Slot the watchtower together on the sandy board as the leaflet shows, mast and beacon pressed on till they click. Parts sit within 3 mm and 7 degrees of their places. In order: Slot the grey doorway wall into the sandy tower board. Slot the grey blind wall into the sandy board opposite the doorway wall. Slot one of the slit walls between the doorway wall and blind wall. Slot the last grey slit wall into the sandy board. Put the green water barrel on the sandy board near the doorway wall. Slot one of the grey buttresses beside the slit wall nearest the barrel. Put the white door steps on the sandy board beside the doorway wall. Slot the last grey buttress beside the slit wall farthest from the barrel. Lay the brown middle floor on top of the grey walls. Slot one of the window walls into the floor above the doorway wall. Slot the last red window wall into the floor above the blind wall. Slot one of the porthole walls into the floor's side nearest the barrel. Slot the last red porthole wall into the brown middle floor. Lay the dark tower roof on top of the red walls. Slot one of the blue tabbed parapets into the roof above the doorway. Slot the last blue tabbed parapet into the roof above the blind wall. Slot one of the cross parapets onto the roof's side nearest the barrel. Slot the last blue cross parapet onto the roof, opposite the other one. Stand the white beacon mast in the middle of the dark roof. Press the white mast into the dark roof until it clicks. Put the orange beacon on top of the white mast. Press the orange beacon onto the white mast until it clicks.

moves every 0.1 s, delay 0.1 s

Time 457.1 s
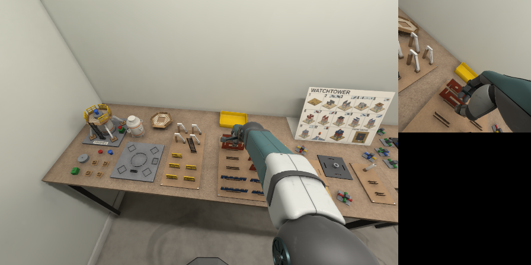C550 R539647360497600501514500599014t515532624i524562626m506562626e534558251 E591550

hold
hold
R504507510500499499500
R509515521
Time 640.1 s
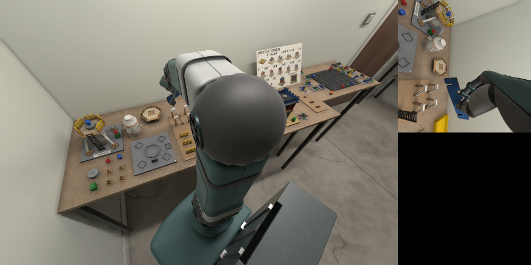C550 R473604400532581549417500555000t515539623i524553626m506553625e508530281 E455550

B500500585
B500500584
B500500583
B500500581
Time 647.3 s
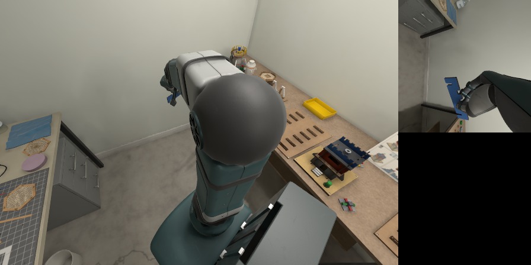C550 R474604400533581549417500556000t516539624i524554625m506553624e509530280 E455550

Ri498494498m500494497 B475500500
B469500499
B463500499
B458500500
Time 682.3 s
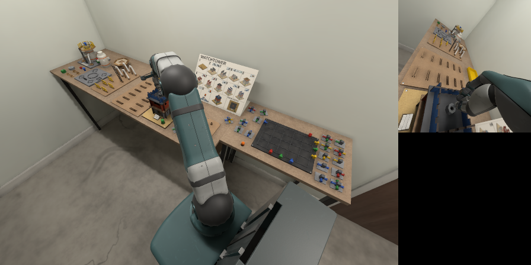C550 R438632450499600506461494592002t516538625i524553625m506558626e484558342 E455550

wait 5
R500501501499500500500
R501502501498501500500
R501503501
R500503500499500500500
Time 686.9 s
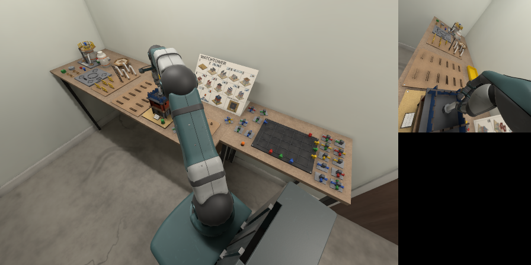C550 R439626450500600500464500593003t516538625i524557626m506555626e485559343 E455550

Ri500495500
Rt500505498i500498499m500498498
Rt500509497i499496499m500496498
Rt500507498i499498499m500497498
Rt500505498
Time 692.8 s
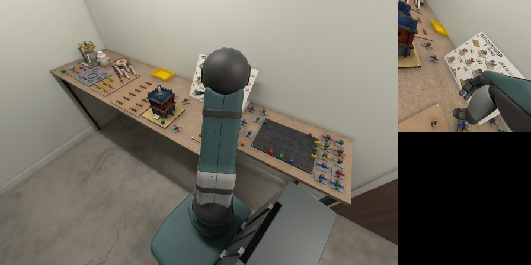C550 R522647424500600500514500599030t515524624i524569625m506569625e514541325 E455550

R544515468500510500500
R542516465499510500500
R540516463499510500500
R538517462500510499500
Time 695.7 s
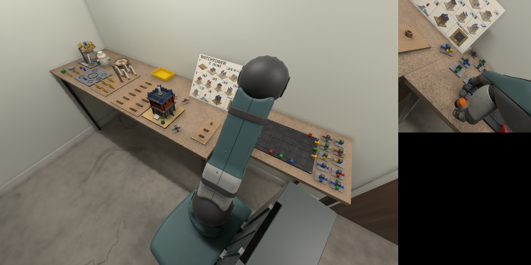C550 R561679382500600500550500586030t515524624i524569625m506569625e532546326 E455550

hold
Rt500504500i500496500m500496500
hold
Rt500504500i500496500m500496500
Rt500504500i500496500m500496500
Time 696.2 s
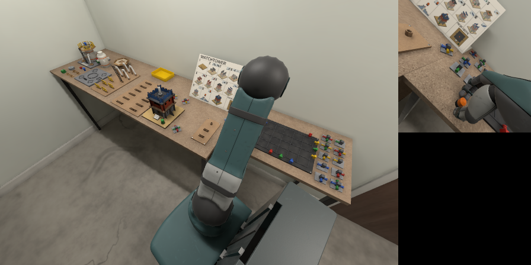C550 R561679382500600500550500586024t515527624i524566625m506566625e532546326 E455550

Ri500496500m500496500
Rt500503500i500496500m500496500
Rt500503500i500496500m500496500
Rt500503500i500496500m500496500
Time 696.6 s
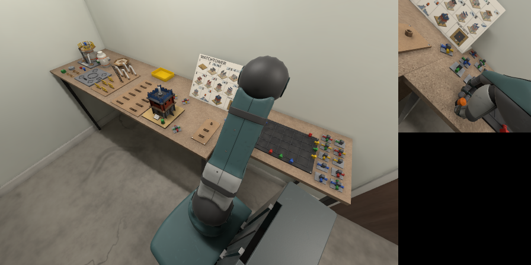C550 R561679382500600500550500586015t515531624i524561625m506561625e532546326 E455550

Rt500504500i500496500m500496500
Rt500499500i500495500m500501500
Ri500497500
Rt500508498i499498499m500496498
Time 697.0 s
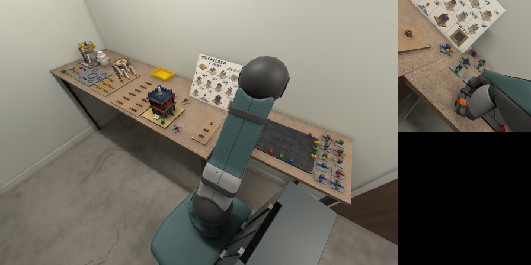C550 R561679382500600500550500586013t515531625i524557626m506560625e532546326 E455550

Rt501515496i499496498m500493498
Rt501511497i499498498m500495498
Rt501511497i499496498m500495498
Rt501512496i499495498m500494497
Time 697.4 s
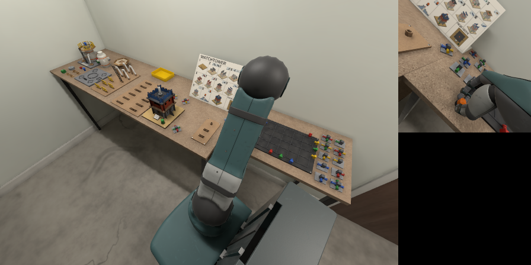C550 R561679382500600500550500586010t515533624i524557625m506559625e532546326 E455550

Rt501513496i499494498m500493497
hold
Rt501513496m499492497
R500498500t501514496
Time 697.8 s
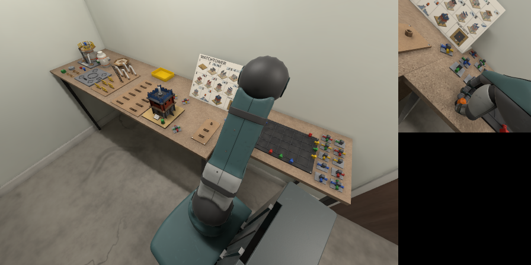C550 R561679382500600500550500586010t516534624i524557625m507560625e532546326 E455550

R500489500i499494498
R500478500t501514495
R498470501t501515495i498493498m500491496
R496467505500499500500
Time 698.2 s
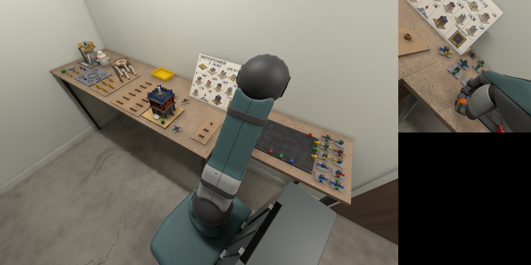C550 R561673382500600500550500586009t516534624i524558625m506559625e528541319 E455550

R490474515500496500500
R483483526500492500500t501515495i499492497
R476486536500490500500t501516495
R470485542500489500500
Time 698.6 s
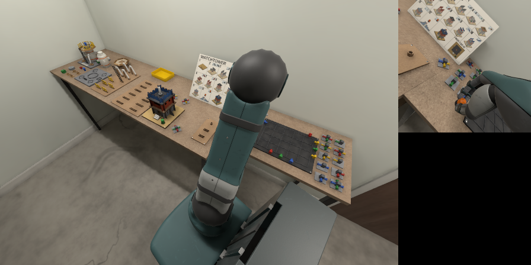C550 R557663388500600500545500589009t516534624i524558625m506559625e524538316 E455550

R467485543500489500500t501517494m500490495
R464484542500489500500
R461483539500489500500
R459483536501489500500
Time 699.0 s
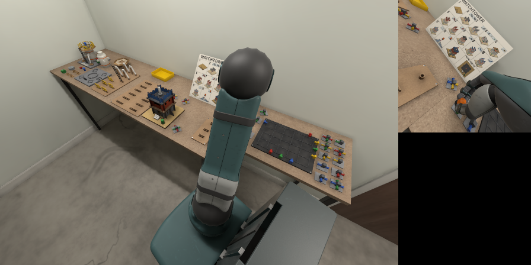C550 R542656408501600499528501596009t516534624i524557625m507559625e518540321 E455550

R458482535501489500500
R458482534500490500500
R456483532500490500500
R454483529501490500500
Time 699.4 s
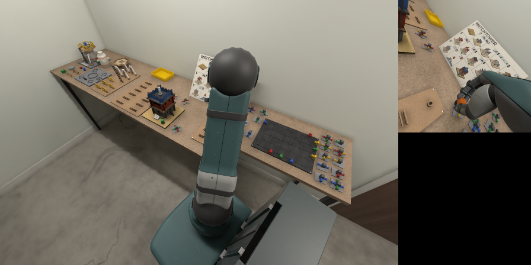C550 R527649421502600499514501599009t516534624i524557625m507560625e514541325 E455550

R452483526501490500500
R451483525500490500500
R451484524500491500500
R451484523501491500500
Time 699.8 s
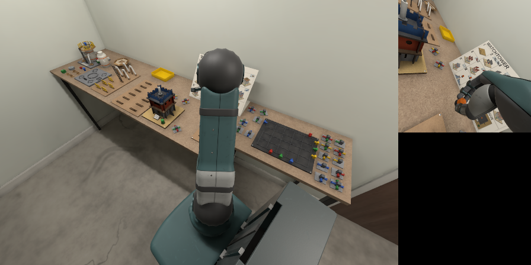C550 R507642433502600500499501600009t516534624i524557625m507560625e508543329 E455550

R449484520501491500500
R448484516500491500500
R447484514500491500500
R447485513501491500500t502518494m499489495
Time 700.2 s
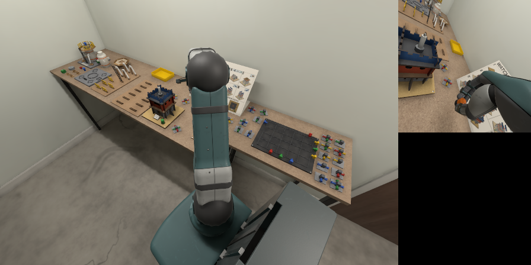C550 R486635442503600500485500599009t516534624i524557625m507560625e502547334 E455550

R447485512501491500500
R447485511500492500500
R447485510500492500500
R446485508501492500500
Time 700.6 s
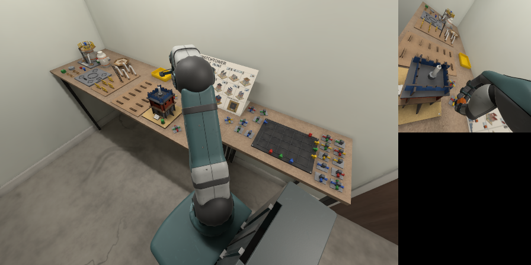C550 R461627448503600500470500596009t516534624i524557625m507559625e492553340 E455550

R448487505501492500500
R454491502500493500500
R470500501500496500500
R486508500
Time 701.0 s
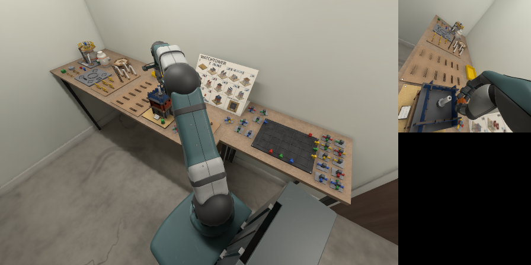C550 R442622450503600501461500592009t516534624i524557625m507559625e486558343 E455550

R495507499
hold
R499500500501500500500
hold
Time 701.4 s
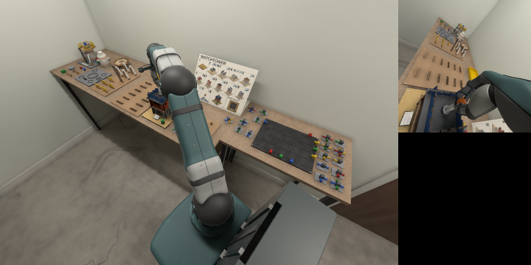C550 R438625450503600501459500591009t516534624i524557625m507559625e484560343 E455550

R501500500500500500500
hold
R500500500
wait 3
R501501500501498499500t502517494m499488494
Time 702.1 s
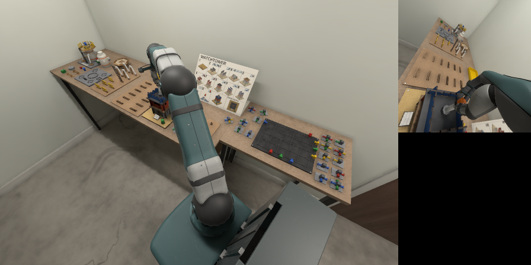C550 R438625450503600501459500591009t516534624i524557625m507559625e484560343 E455550

R501502499502497498500
R501503499
R500503500501499499500
R500503500
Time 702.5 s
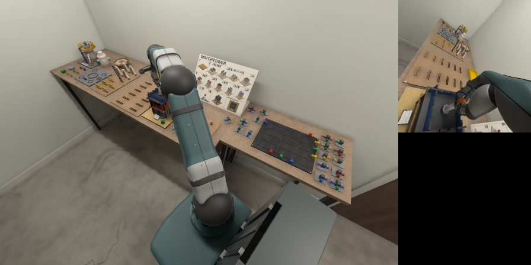C550 R438626450505600503457499590009t516534624i524557625m507559625e484559343 E455550

R500503500500500500500
R500503500
R500504500
hold
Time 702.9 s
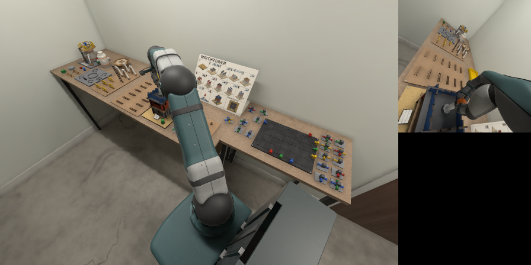C550 R438627450505600504456499590009t516534624i524557625m507559625e484559343 E455550

R500501500
hold
hold
R500500500t502515495i498495498m498490495
R500501500t501513496i498496499
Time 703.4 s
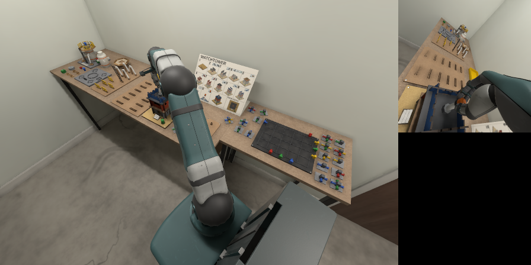C550 R438628450505600504456499590009t516534624i524557625m507559625e484559343 E455550

Rt501511497m499491496
Rt501508498i499497499m500494497
Rt500503499i500499499m501498499
Rt500499500i501501500m500502500
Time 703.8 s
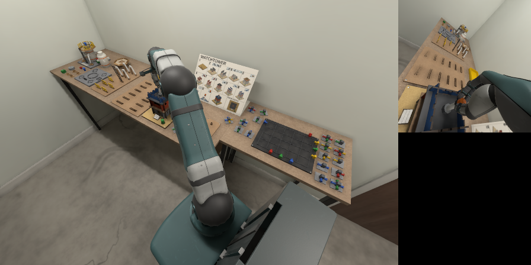C550 R438628451505600504456499590010t517533624i523558625m506559625e484559343 E455550

Rt500497500i501503500m500504500
Rt500496500i500505500m500505500
Ri500504500
Rt499498500i500504500
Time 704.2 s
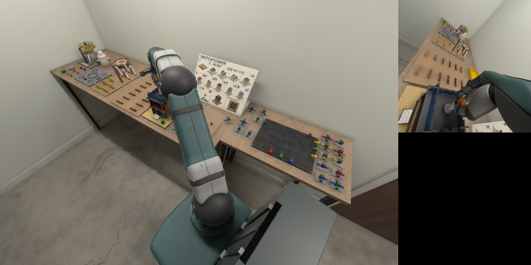C550 R438628450505600504456499590017t517530624i524562625m506563625e484560343 E455550

Rm500501500
R500499500
R501492499499503502500m500501500
R501486499498505503500
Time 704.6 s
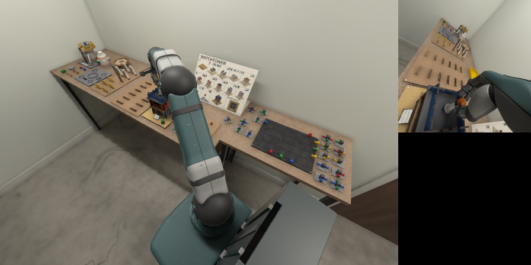C550 R439627450504600503458499591021t516529624i524565625m506565625e484559343 E455550

R502485499498505503500
R501487499498504503500t499500500
R501492499498503502500i499501500
hold
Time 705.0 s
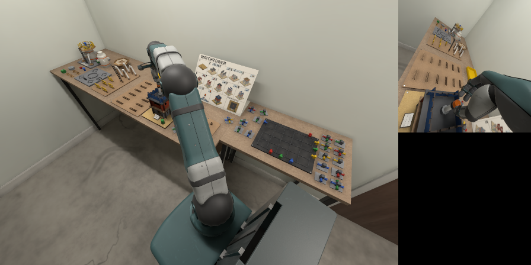C550 R439622450500600500464500593021t515529624i524565625m506565625e485558342 E455550

R500500500500500500500
Rt500505500i500496500m500496500
R500500500
Rt500505500i500496500m500496500
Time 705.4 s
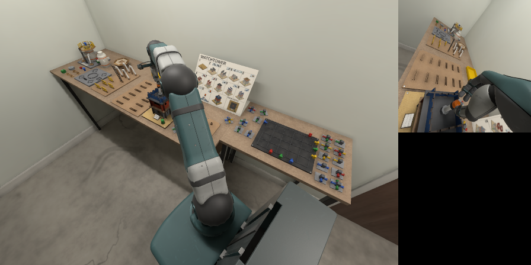C550 R439622450500600500464500593016t515532624i524563625m506563625e485558342 E455550

Rt500505500i500496500m500496500
Rt500504500i500496500m500496500
Rt500505500i500496500m500496500
Rt500505500i500495500m500496500
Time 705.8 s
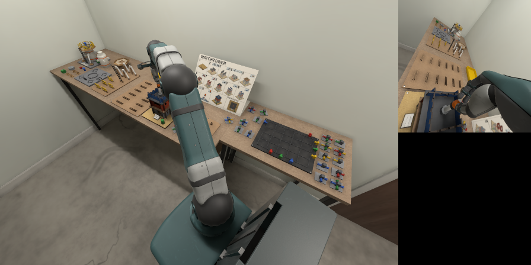C550 R439622450500600500464500593006t515537625i524558625m506558625e485558342 E455550

Rt500505500i500495500m500496500
Rt500505500i500495500m500496500
Ri500495500m500495500
Ri500499500m501500500
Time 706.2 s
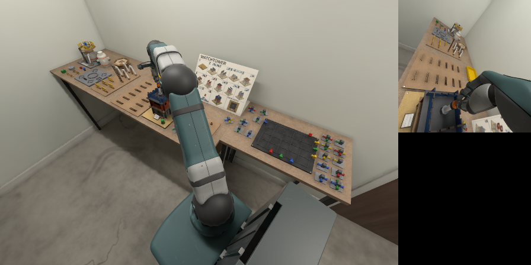C550 R439622450500600500464500593000t515542625i524553626m506554625e485558342 E455550

Rt500506498i499497499m500498499
Rt501510496i499496498m500497498
Rt501510496i499495498
Rt500503499i500498499m500499500
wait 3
R500503501m500499499
R500506501
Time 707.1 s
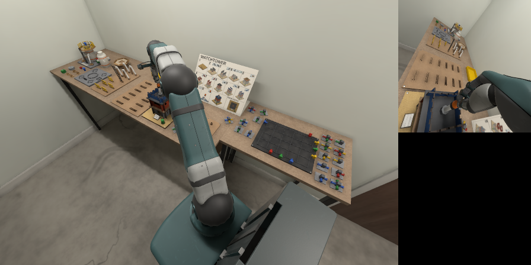C550 R439622450500600500464500593000t515544624i524552625m506553625e485558342 E455550

R500507500
R500507500
R500508500t500505498i499497499m500498499
R500512500t501509497i498495498m500497499
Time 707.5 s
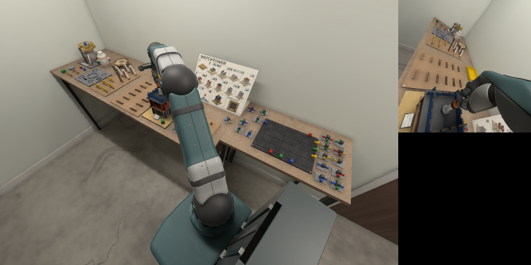C550 R439624450500600501464499593000t515544624i524553625m506552624e484559343 E455550

R500516500
R500519500
R500521500t501507498i499495499m500499500
R500524500t500506498
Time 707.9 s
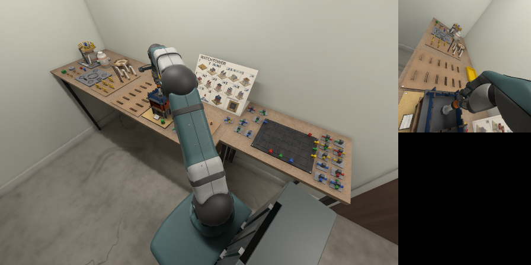C550 R438624451499600502464498593000t515544624i524553625m506551623e484559344 E455550

hold
R500523501
R500518501
R500512500
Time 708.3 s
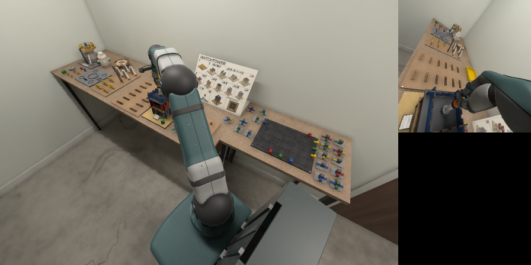C550 R439624451499600502464498593000t515545624i525554626m506551623e484559344 E455550

R500506500t501508497i498494497m500498500
R500501500
R499499500
R500499500
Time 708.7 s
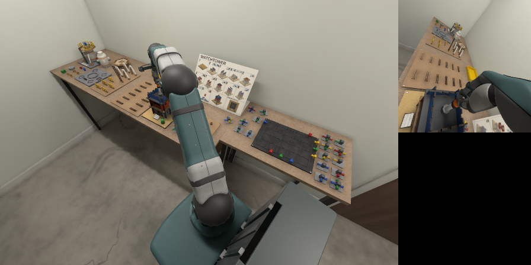C550 R439624450500600500464500593000t516545624i525553625m506552624e485558343 E455550

R500499500t500502499i499499499m500501500
Rt500493500i500505500m500507500
Rt500487501i501509500m500510501
Rt500487501i501509500m500509501
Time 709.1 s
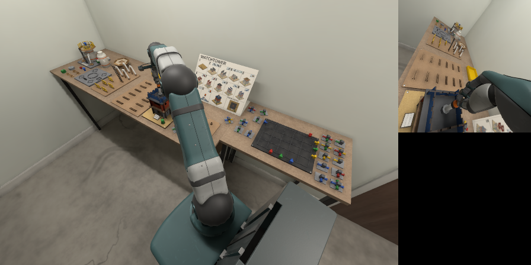C550 R439623450500600500464500593000t516543623i524555625m506555624e485558343 E455550

Ri499507501
hold
Ri499501500
R500499500
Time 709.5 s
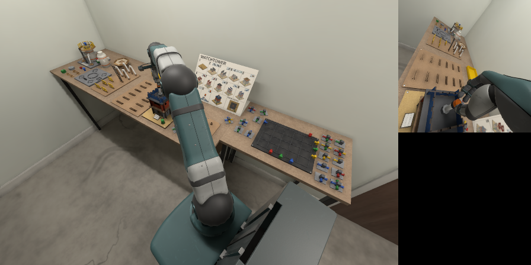C550 R439623450500600500464500593016t515532624i524563626m506562625e485559343 E455550

R500493500
R500487500
R500487499
R500490500
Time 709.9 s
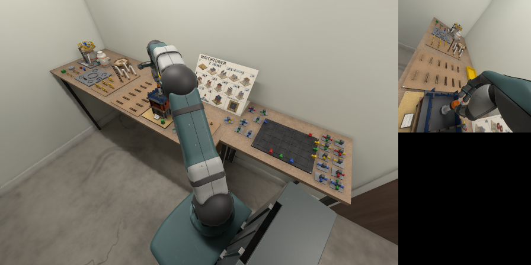C550 R439620450500600500464500593016t516531624i524563625m506562625e485558342 E455550

R500495500
hold
hold
R500488500
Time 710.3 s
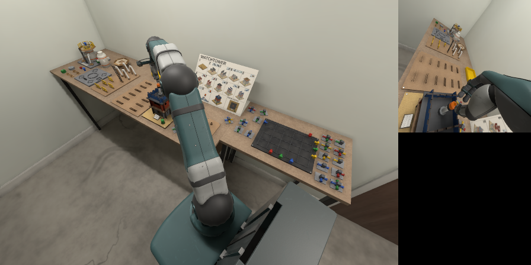C550 R439618450500600500464500593016t516531624i524563625m506562625e485558342 E455550

R500476499
R503468493
R507466485t500494500i500506500m500506500
R512473472t500482500i500518500m500518500
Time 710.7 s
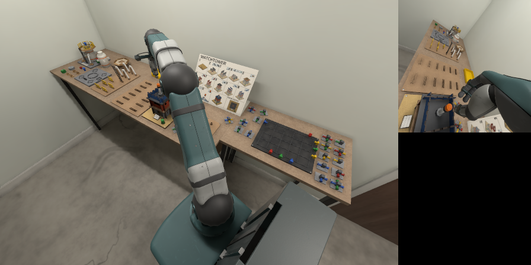C550 R440608448500600500464500593016t516531624i524563625m506563625e486554338 E455550

R516484461t500479500i500521500m500521500
R517490458
R516492461i500507500
R512495470
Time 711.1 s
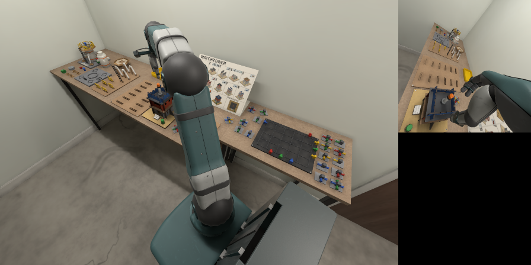C550 R446600432500600501464499593057t515511625i524583625m506583625e493541322 E455550

R508497480
R504499491
hold
R500500500
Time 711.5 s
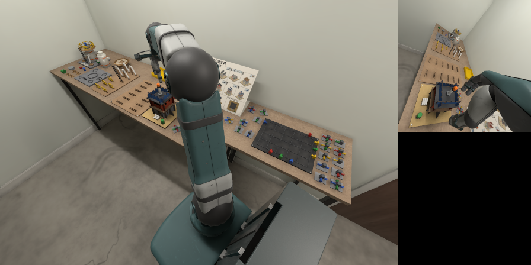C550 R449599424500600500464500593060t515509624i524584625m506584625e495538317 E455550

hold
hold
hold
hold
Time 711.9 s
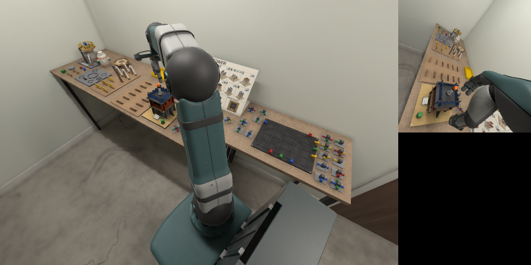C550 R449599424500600500464500593060t515509624i524584625m506584625e495538317 E455550

hold
hold
hold
hold
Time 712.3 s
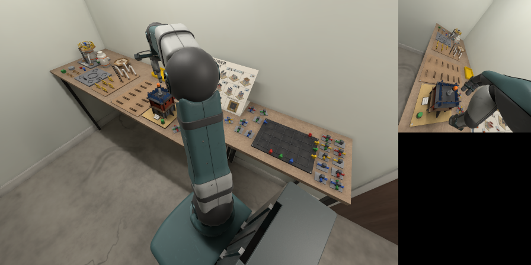C550 R449599424500600500464500593060t515509624i524584625m506584625e495538317 E455550

done
